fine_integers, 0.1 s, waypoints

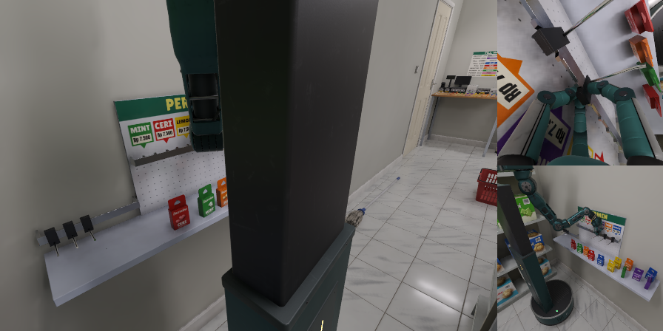R 481 -332 238, 29 -3 -96, -39 91 -14, 7, tips 0 -7 152, 19 11 152, -6 3 153. Base. Camera -264 277 508, 61 -70 -38, -76 -65 -3
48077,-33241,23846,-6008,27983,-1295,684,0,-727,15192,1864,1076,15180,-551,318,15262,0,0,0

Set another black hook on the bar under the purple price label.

48133,-33243,23798,-5986,27952,-1307,0,0,-675,14892,1064,626,14781,-51,18,14662,-1,0,0
